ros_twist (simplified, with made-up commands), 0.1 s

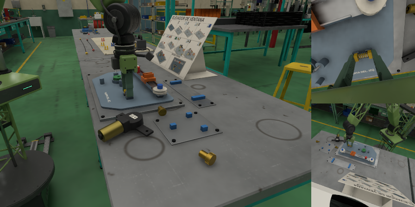R 825 32 31, 0 0 -100, 67 -75 0, 45. Base. Camera 1150 -559 301, -32 85 -42, 94 35 -1

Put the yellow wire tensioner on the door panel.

twist: {linear: {x: 0.000, y: 0.000, z: 0.000}, angular: {x: 0.00, y: 0.00, z: 0.00}}
gripper: {position: 0.055}
cmd_vel: {linear: {x: 0.000, y: 0.000}, angular: {z: 0.00}}
